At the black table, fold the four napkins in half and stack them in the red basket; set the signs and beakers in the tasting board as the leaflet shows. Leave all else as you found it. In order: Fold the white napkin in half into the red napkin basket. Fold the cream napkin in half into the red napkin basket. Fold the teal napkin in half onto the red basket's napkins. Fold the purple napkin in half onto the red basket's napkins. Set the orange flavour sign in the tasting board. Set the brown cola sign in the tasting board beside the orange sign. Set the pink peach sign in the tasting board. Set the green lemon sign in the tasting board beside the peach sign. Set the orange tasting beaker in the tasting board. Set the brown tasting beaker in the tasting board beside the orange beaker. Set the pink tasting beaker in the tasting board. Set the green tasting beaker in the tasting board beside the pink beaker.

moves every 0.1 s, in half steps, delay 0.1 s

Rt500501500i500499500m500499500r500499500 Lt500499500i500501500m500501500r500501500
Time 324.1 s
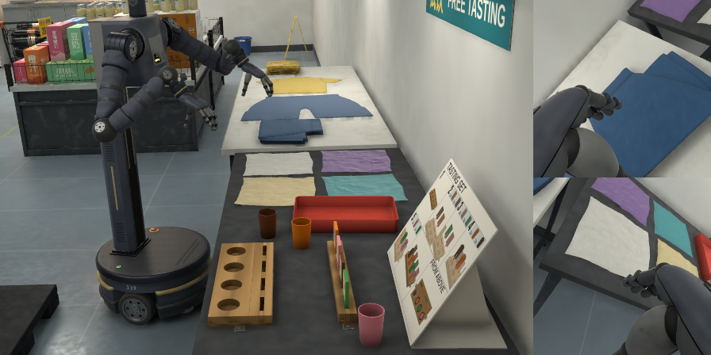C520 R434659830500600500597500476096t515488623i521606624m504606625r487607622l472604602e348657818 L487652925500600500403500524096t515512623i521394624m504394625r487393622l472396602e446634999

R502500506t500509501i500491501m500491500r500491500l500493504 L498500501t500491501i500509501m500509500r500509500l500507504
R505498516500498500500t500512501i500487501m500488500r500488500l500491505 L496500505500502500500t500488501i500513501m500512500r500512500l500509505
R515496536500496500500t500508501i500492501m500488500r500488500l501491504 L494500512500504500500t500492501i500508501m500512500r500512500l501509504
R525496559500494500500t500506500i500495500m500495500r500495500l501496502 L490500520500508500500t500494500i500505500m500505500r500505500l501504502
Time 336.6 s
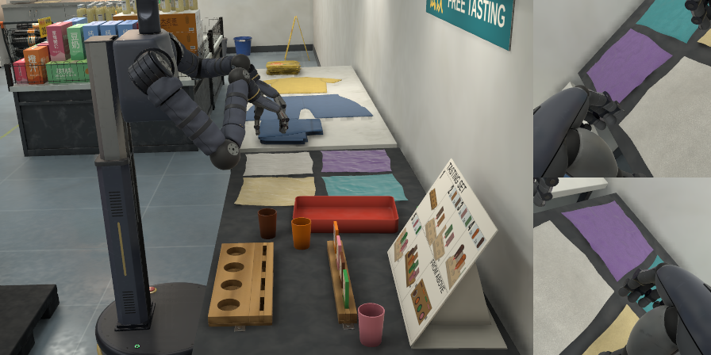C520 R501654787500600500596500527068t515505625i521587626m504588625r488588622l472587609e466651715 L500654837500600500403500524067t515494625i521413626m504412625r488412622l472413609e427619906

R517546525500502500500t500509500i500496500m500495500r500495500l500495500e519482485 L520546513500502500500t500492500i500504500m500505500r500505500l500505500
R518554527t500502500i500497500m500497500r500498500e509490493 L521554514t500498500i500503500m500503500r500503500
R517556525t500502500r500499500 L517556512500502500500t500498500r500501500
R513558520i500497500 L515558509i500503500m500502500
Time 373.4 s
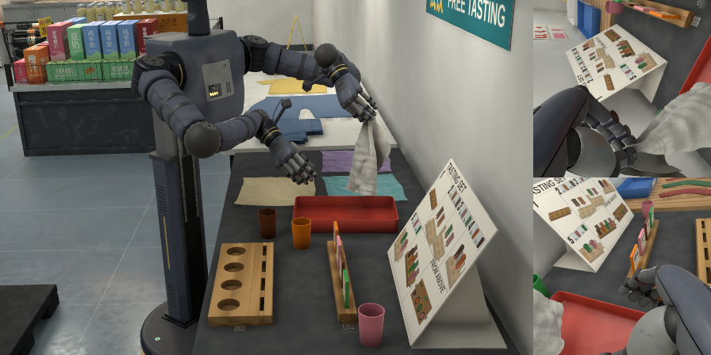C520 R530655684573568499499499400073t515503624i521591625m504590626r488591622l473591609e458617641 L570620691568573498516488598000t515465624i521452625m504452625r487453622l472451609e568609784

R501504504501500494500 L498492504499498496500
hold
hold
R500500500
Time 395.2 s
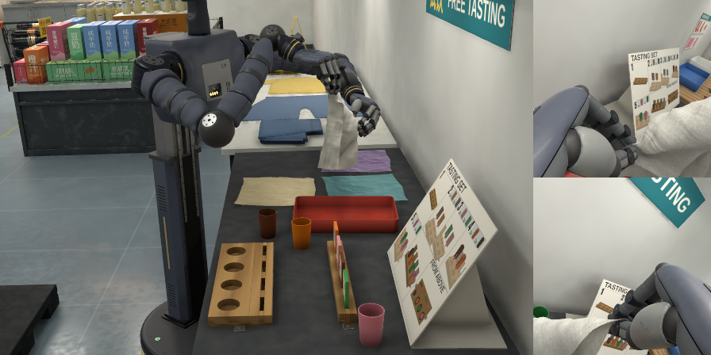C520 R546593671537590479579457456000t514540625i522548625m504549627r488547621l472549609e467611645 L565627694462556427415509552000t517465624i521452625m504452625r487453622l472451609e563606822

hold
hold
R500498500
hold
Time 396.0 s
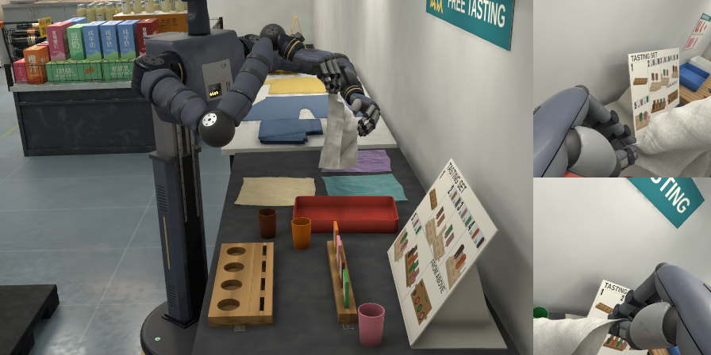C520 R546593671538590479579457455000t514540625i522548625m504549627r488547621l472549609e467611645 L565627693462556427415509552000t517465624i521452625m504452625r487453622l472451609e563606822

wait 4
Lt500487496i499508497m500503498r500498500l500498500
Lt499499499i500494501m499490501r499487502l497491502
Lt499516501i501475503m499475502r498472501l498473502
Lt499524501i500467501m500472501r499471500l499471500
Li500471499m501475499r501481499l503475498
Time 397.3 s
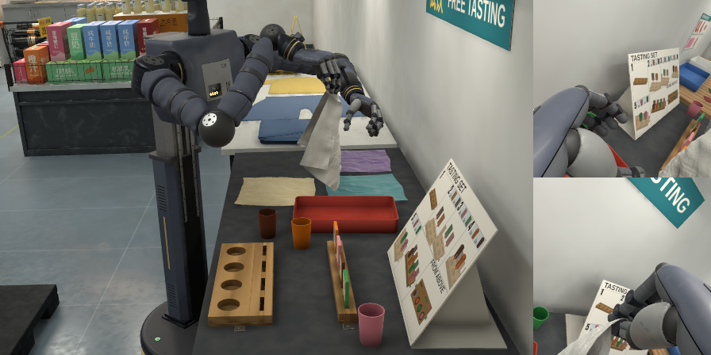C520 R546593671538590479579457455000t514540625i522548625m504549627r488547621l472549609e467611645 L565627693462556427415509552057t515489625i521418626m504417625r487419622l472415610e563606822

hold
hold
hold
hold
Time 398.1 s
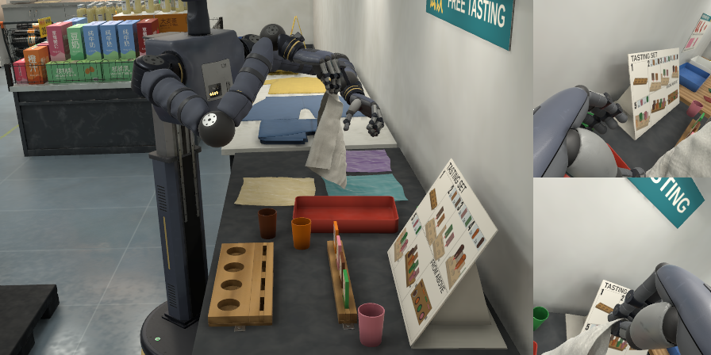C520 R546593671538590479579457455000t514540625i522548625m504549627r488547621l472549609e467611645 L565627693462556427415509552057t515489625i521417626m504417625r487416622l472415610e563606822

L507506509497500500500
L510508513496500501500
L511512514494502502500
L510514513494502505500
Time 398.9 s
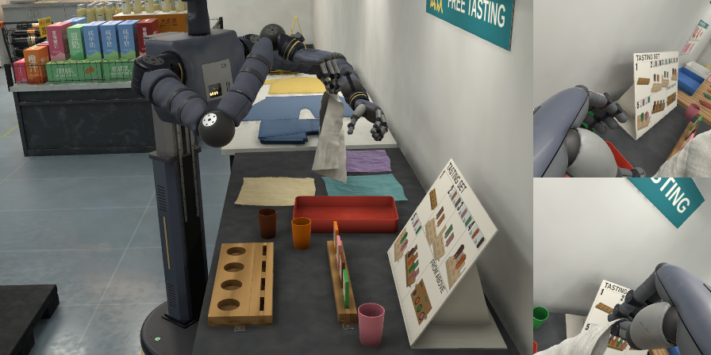C520 R546593671538590479579457455000t514540625i522548625m504549627r488547621l472549609e467611645 L569631698459550424415510553057t515489625i521417626m504417625r487416622l472415610e561606827

L507520509493504508500
L505522506495504509500
L506522505495504509500
L504522505493504508500
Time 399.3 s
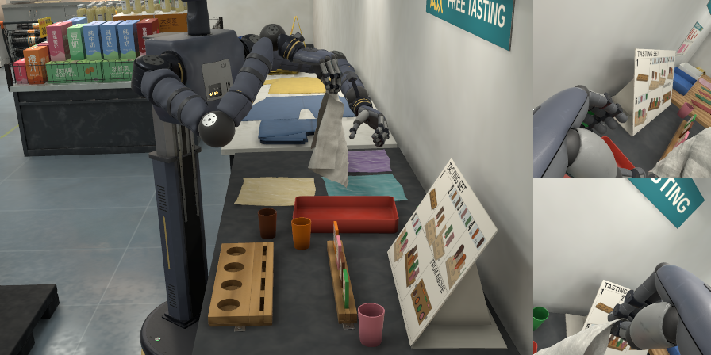C520 R546593671538590479579457455000t514540625i522548625m504549627r488547621l472549609e467611645 L570636699453544424417507555057t515489625i521417626m504417625r487416622l472415610e561604828

L502520503495504506500
L502516503498504507500
L504510502498502504500
L501506502
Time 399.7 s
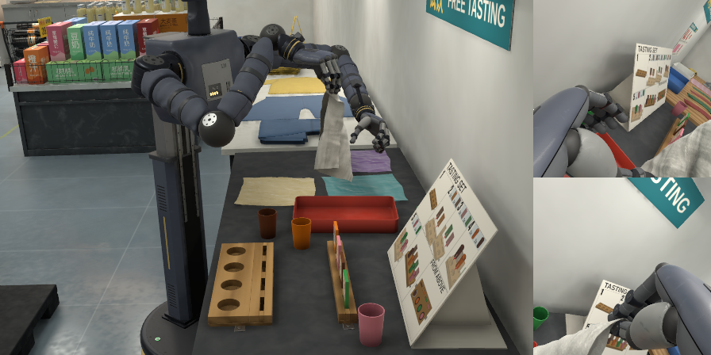C520 R546593671538590479579457455000t514540625i522548625m504549627r488547621l472549609e467611645 L571640700449539424418504557057t515489625i521417626m504417625r487416622l472415610e564598825

L497504500498500501500
hold
L500500500
hold
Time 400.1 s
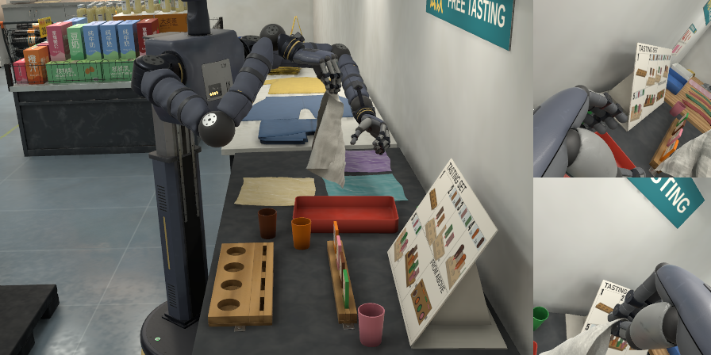C520 R546593671538590479579457455000t514540625i522548625m504549627r488547621l472549609e467611645 L571641700448537423418504557057t515489625i521417626m504417625r487416622l472415610e564598825

hold
hold
hold
hold
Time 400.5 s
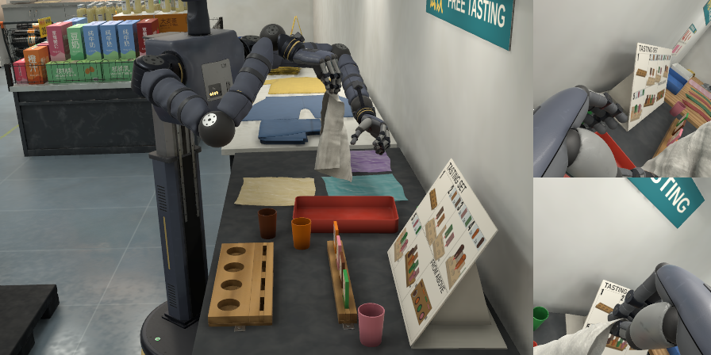C520 R546593671538590479579457455000t514540625i522548625m504549627r488547621l472549609e467611645 L571641700448537423418504557057t515489625i521417626m504417625r487416622l472415610e564598825

hold
hold
hold
hold
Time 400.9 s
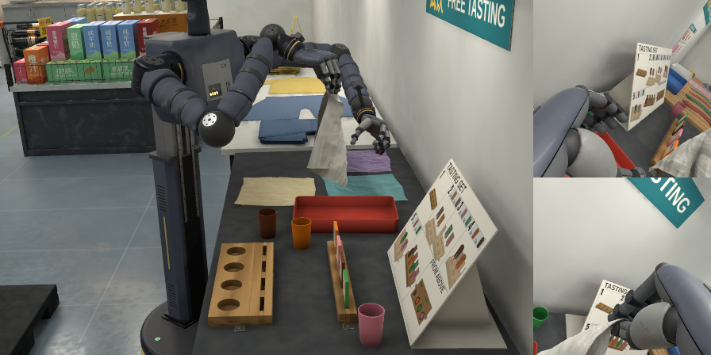C520 R546593671538590479579457455000t514540625i522548625m504549627r488547621l472549609e467611645 L571641700448537423418504557057t515489625i521417626m504417625r487416622l472415610e564598825

hold
hold
hold
hold
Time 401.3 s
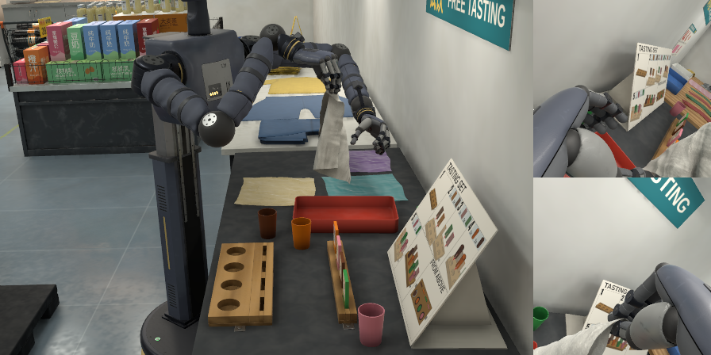C520 R546593671538590479579457455000t514540625i522548625m504549627r488547621l472549609e467611645 L571641700448537423418504557057t515489625i521417626m504417625r487416622l472415610e564598825

hold
hold
hold
hold
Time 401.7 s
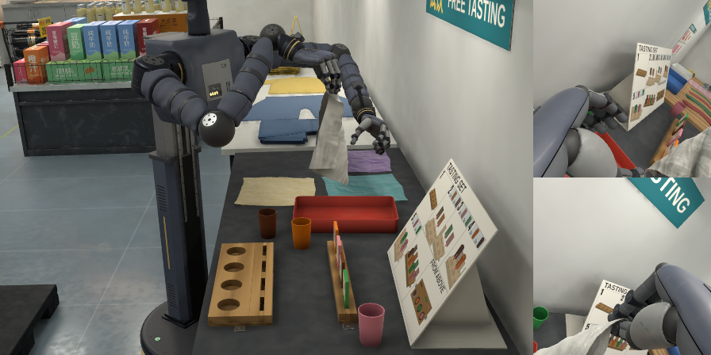C520 R546593671538590479579457455000t514540625i522548625m504549627r488547621l472549609e467611645 L571641700448537423418504557057t515489625i521417626m504417625r487416622l472415610e564598825

hold
hold
hold
hold
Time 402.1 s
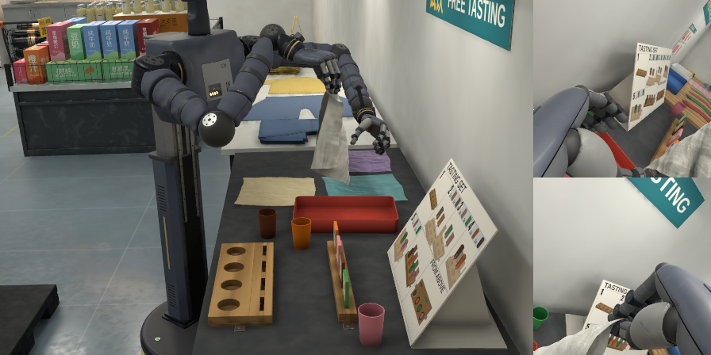C520 R546593671538590479579457455000t514540625i522548625m504549627r488547621l472549609e467611645 L571641700448537423418504557057t515489625i521417626m504417625r487416622l472415610e564598825

hold
hold
hold
hold
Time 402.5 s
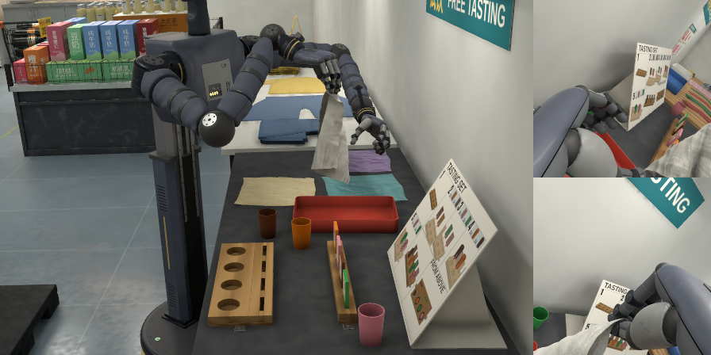C520 R546593671538590479579457455000t514540625i522548625m504549627r488547621l472549609e467611645 L571641700448537423418504557057t515489625i521417626m504417625r487416622l472415610e564598825

hold
hold
hold
hold
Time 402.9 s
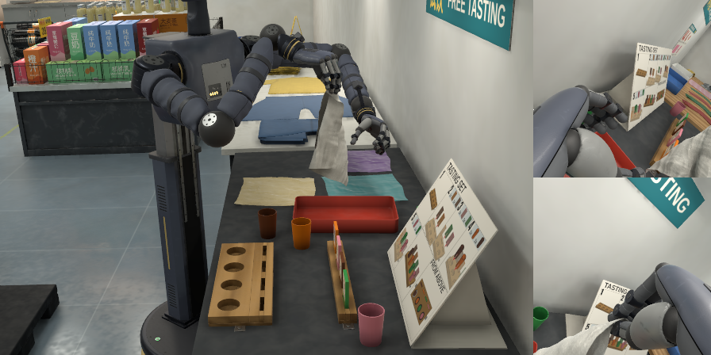C520 R546593671538590479579457455000t514540625i522548625m504549627r488547621l472549609e467611645 L571641700448537423418504557057t515489625i521417626m504417625r487416622l472415610e564598825

hold
hold
hold
hold
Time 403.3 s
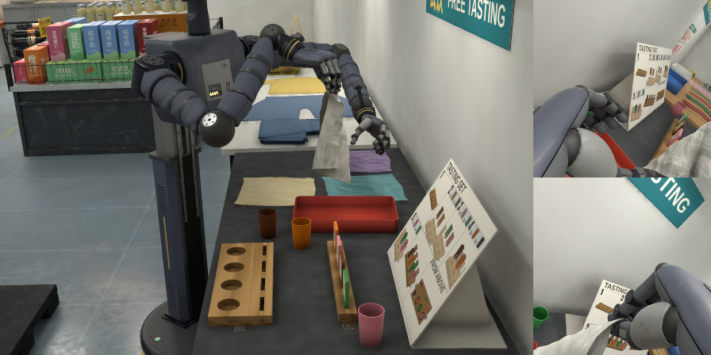C520 R546593671538590479579457455000t514540625i522548625m504549627r488547621l472549609e467611645 L571641700448537423418504557057t515489625i521417626m504417625r487416622l472415610e564598825

hold
hold
hold
hold
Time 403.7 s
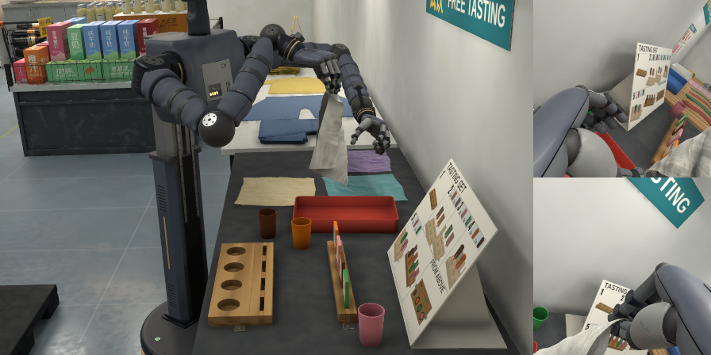C520 R546593671538590479579457455000t514540625i522548625m504549627r488547621l472549609e467611645 L571641700448537423418504557057t515489625i521417626m504417625r487416622l472415610e564598825

hold
hold
hold
hold
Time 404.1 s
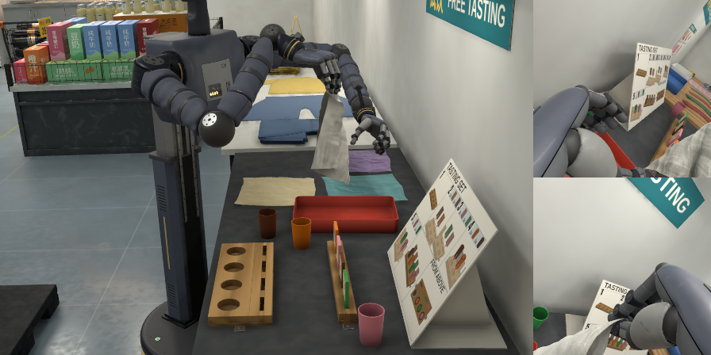C520 R546593671538590479579457455000t514540625i522548625m504549627r488547621l472549609e467611645 L571641700448537423418504557057t515489625i521417626m504417625r487416622l472415610e564598825

hold
hold
hold
hold
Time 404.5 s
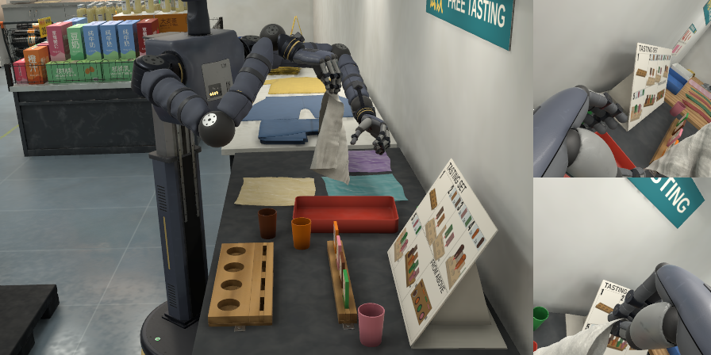C520 R546593671538590479579457455000t514540625i522548625m504549627r488547621l472549609e467611645 L571641700448537423418504557057t515489625i521417626m504417625r487416622l472415610e564598825

hold
hold
hold
hold
Le498508501
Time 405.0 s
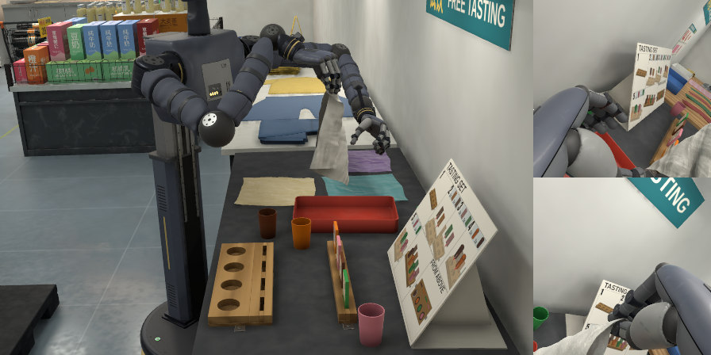C520 R546593671538590479579457455000t514540625i522548625m504549627r488547621l472549609e467611645 L571641700448537423418504557057t515489625i521417626m504417625r487416622l472415610e564598825

Le497512502
Le495516504
hold
Le497510502
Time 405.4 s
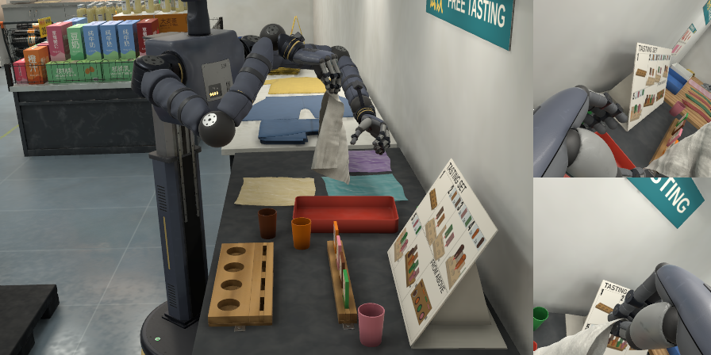C520 R546593671538590479579457455000t514540625i522548625m504549627r488547621l472549609e467611645 L571641700448537423418504557057t515489625i521417626m504417625r487416622l472415610e563600825

hold
Le497508502
hold
Le498506501
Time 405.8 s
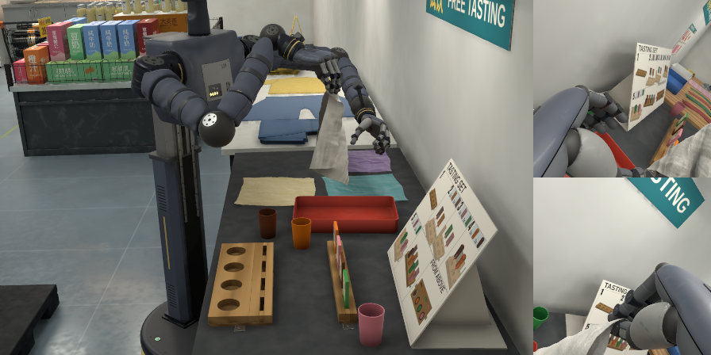C520 R546593671538590479579457455000t514540625i522548625m504549627r488547621l472549609e467611645 L571641700448537423418504557057t515489625i521417626m504417625r487416622l472415610e563602826

Lt500497500i500501500m500502500r500502500
R500500500498502501500 L497500502t500496500m500501500r500504500l500503499
R499500498498504501500 L495498504501496502500t500498500m500501500r500501500l500501500
R499500496500508500500 L491500507500492503500t500497500i500501500m500501500r500502500l500502500
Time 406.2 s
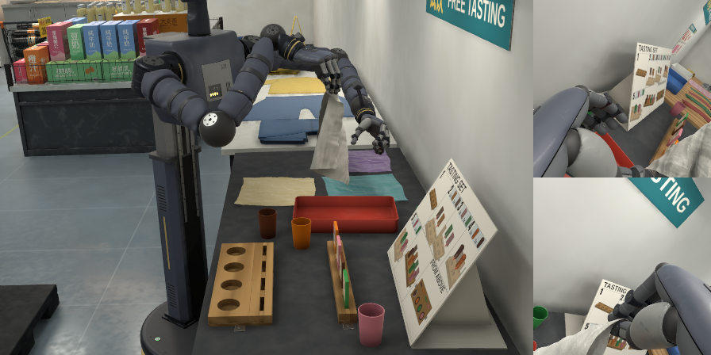C520 R546593671537590478578457455000t514540625i522548625m504549627r488547621l472549609e468611645 L571641701448537423418504557054t515486625i521418626m504418625r487419622l473417609e562602826

R499498493500512500500e502484496 L485498514498488501500t500492499i500504500m500503500l500501500e481526525
R500498490500516500500e501470492 L479498519498482501500t499500500i500501500m500501500
R500500487500520500500e504474495 L476494521497476502500i500501500m500501500
R500500487500522500500e508470497 L473496521498474504500t500504500
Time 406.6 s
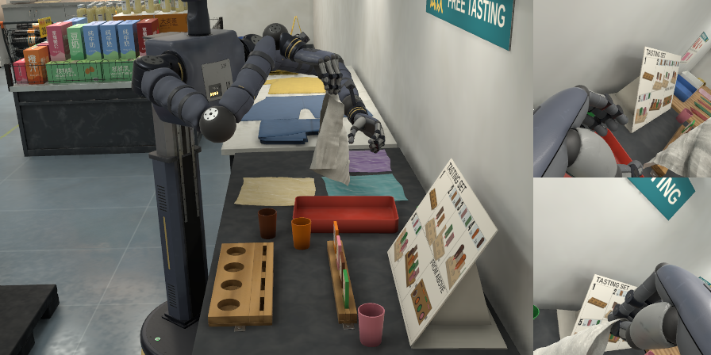C520 R546593669535590475573457447000t514540625i522548625m504549627r488547621l472549609e468608645 L568640703457536417412503547048t515483624i521420626m504420625r487420622l473418609e559607831

R500500487500524500500e508466497 L473496518500474503500
R501498484500524500500e508460497 L471498515498474501500
R500500487500522500500e505462496 L470498510497474502500
R499500486501522502500e507458499 L469498509497474502500
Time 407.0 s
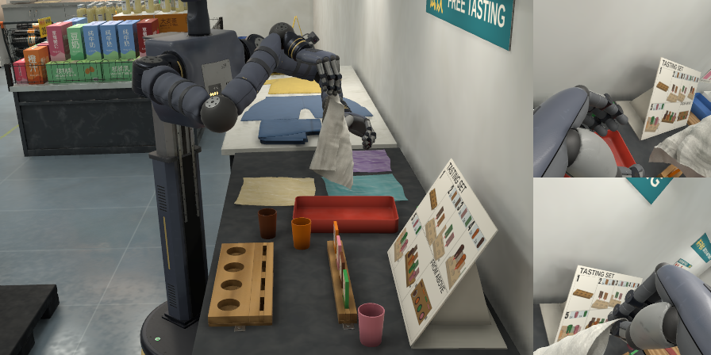C520 R546593666531590470565457437000t514540625i522548625m504549627r488547621l472549609e470601644 L564640707471535411405502531051t515486624i521420626m504420625r487420622l473418609e553614836

R500500487501522502500e507452499 L472496509497474502500
R501500489498522501500e499434493 L471498508498474501500
R501498489500524500500e495418494 L471496505498474501500
R499498488500524500500e498418501 L471496502498474501500
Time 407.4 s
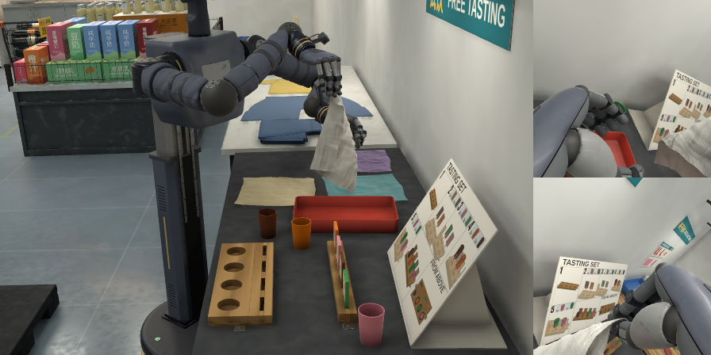C520 R546593663524590465552457426000t514540625i522548625m504549627r488547621l472549609e470590643 L557639709491533406400501510051t515486624i521420626m504420625r487420622l473418609e550621835

R499500488500522500500e496422505 L470498500498474501500
R501498489500522500500e499428511 L469498499497474500500
R501498489500522500500e503438518 L470500498497474500500
R500498490500522500500e506446521 L471498495498474501500
